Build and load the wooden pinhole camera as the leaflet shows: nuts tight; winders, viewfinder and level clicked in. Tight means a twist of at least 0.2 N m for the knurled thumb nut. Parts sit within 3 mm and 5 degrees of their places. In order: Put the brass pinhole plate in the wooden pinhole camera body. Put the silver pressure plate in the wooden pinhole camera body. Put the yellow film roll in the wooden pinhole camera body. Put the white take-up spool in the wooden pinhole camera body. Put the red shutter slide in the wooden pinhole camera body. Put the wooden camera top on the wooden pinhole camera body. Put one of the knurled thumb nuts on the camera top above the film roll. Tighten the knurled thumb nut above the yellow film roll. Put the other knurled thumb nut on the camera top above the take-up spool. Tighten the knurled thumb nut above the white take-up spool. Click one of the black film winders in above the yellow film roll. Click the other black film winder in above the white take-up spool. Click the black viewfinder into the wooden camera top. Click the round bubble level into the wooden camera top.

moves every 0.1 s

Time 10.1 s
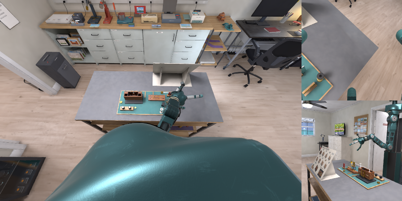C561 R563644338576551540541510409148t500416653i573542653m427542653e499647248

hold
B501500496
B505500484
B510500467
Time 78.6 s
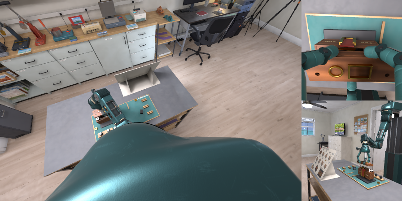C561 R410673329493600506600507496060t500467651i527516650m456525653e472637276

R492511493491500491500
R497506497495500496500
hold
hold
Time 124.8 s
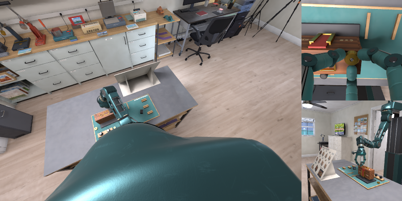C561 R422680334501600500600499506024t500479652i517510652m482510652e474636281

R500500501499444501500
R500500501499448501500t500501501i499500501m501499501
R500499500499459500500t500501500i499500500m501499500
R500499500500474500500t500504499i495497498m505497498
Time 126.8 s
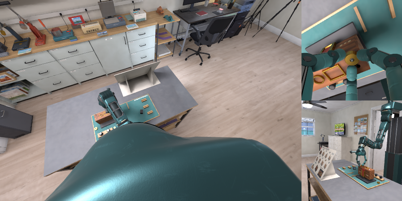C561 R422680335500600500585500447024t500480651i516509651m482511652e476639274

R500500500500482500500i500500499
R500500500500468500500
R500500500500455500500
R500500501500449500500
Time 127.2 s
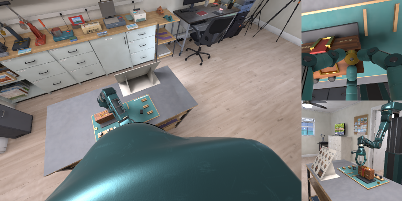C561 R423680334500600500599500487024t500480651i517510651m482510651e475637278

R500500501500450500500t500500501i503502502m500500501
R500501501500460501500t500503501m502499501
R499502500499473501500
R500501500499487500500t500502500m504498500
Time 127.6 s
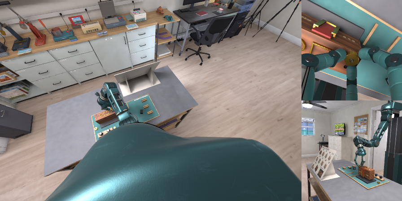C561 R423681334500600500590500543024t500481653i519511652m482510652e473632286

Rt500503498i495497498m505497498
R501501501500506500500t500509495i487493494m512493493
R500501501500514500500t500510495i486492493m513493492
R500500501500521500500t500511495m513492492
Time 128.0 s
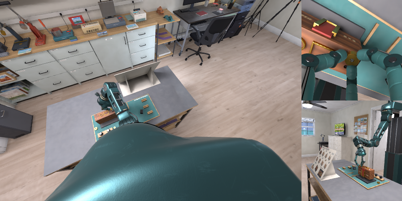C561 R423681334500600499592500538020t500482652i516509651m485509651e473633286

R500499501501526500500t500513494i486492492m515491491
R500499500501528500500t500515492i483490490m518489489
R500499500500529500500t500518491i481489489m521488487
R500500500500529500500t500520490i479488487m523486485
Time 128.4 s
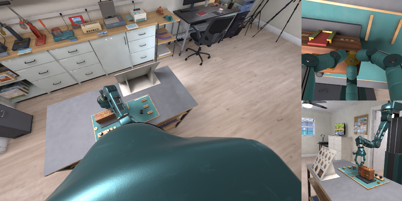C561 R423681334500600500600500501019t500482651i515509651m485509651e475636280

R500500500500528500500t500522488i477486484m526485482
R500499500500528500500m526484482
R500499500500528500500i478487485m526484482
R499499500501524500500m526484482
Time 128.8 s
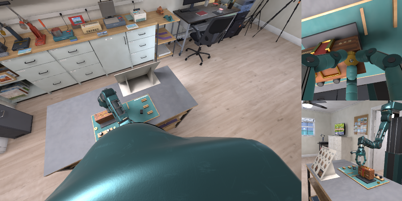C561 R423681334500600499593500462018t500483651i514508650m484509651e476638275

R499500500501519500500
R499501500500511500500i481489488m526483481
Rt500513493m522487485
Rt500514492i481489487m523487485
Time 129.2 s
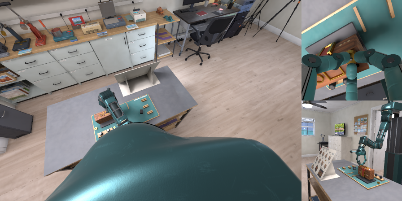C560 R422680335499600500585501447011t500488649i512507649m486508650e475639274

Ri480488486m524486484
R499501501500500500500
hold
hold
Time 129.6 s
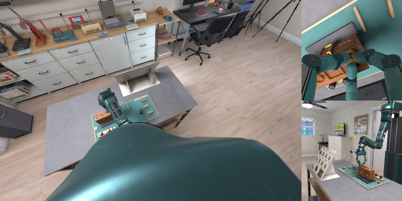C561 R423680335499600500585501447011t500488649i512507649m486508650e475639274

hold
R499500500
hold
hold
hold
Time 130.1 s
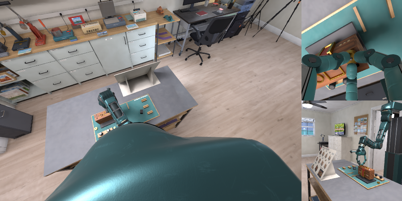C561 R423680335499600500585501447011t500488649i512507649m487508651e476639274

R500500500
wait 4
Rt500514492i481489487m522487485
Rt500505497i491495494m512493492
Rt500494502i503502501m499500500
Rt500489503i509505503m493504502
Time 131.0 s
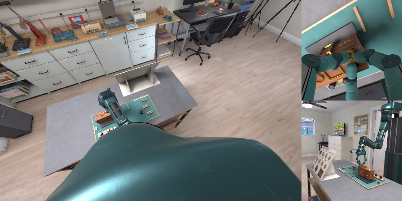C561 R423679335499600500585501447012t500486650i512507649m487508650e476639274

Rt500488504i510506504m492505503
Rt500489503i508504503m492505502
Rt500497501i503502501m497502501
hold
Rt500502499m501499500
Ri499500500
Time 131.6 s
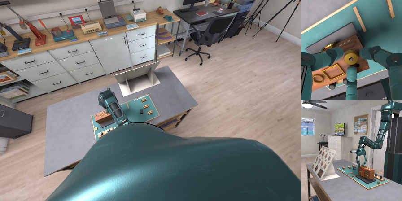C561 R423680335499600500585501447031t500476653i521512653m479512653e476639274

hold
hold
R499502500500492499500t500501500
R499504500500482499500
R499503500500468500500
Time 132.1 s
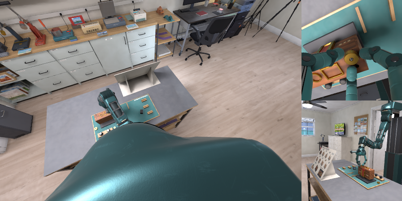C561 R423680334500600500590500457030t500477652i520512653m480512653e476639275

R500501500499458500500
R500500501499462500500
R500500501500473501500
R500500500500486501500
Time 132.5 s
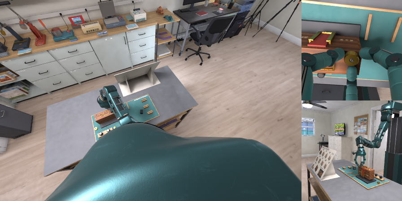C561 R423681334500600500600500506029t500477652i520512653m480512653e475636280

hold
hold
hold
hold
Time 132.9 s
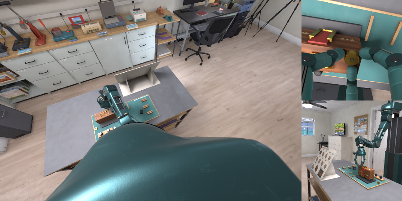C561 R423681334500600500599500510029t500477652i520512653m480512653e474636281

R500500501t500502500i497499500m503498500
R500500501t500504500i496497500m505497500
R500500501t500504500i495497500
R500500500500501500500t500504500i495497500m502499500
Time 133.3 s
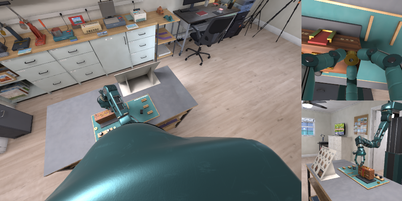C561 R423681335500600500600500510022t500481653i516509653m482510653e474635281

R500501501500507500500t500499500i495497500m500500499
R500501501500513500500t500504498i494497497m508496496
R500501500500520500500t500513493i484491490m519489489
R500501499500525500500t500521489i477487483m528484482
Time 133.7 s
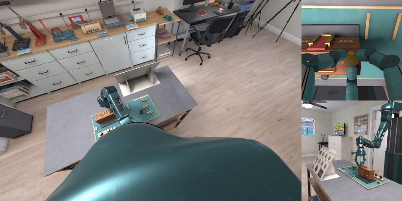C561 R423681335500600500599500488019t500482652i514508652m483510652e475637279

R500500499500528500500t500516492i481489488m523487487
R500500499500527500500t500518491i479488486m524485485
R499499500501523500500t500521489i477487485m526484483
R498499500501518500500t500523487i476486482m529483480
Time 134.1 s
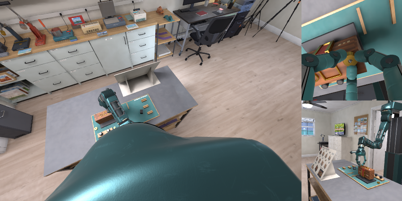C561 R423681335500600500589500455017t500482652i512507651m484509652e476639275

R498499500500511500500i476486483
Rm528483480
Ri477487484m528482480
Rm528482480
R499500500500500500500m528482480
Rm528482480
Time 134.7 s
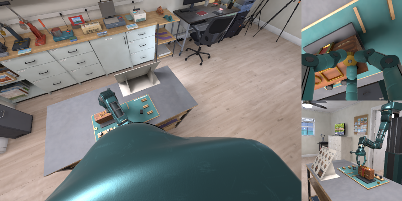C561 R423681335500600499587500450017t500482652i512507651m484509652e476639274

Rm528482480
Rm528481480
R500500500m528481480
Rm528481480
Rm528481480
Rm527481480
Rt499522488i479488485m526482481
Rt500511495i489494494m513490493
Rt500499500i500500501m501500500
Ri501500500m499500500
Rt500499500i501501500m499501500
Rt500499499i501501499m499501499
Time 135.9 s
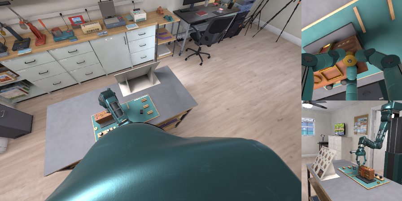C561 R423681335500600499586500450022t500479652i514508651m482510653e476639274

Rt500498499i502501499m498501499
hold
Rt500499500
R500500500t500501501i503502501m499500501
Rt500500501i504502501
hold
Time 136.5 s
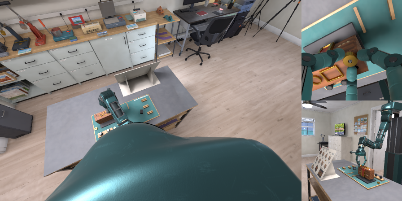C561 R423681335500600499586500450026t500478652i517510651m480511652e476639274

Ri502501501
hold
R499500500500495500500
R497500500501488500500
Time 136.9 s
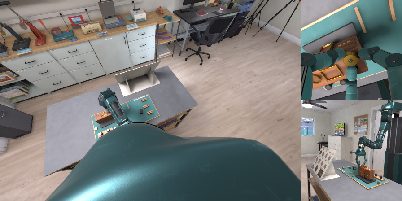C561 R423681335500600499589500454028t500478652i519511652m480511652e476639274

R497500500500477500500
R499500500500464500500
R500500500500456500500
R500500500500453500500
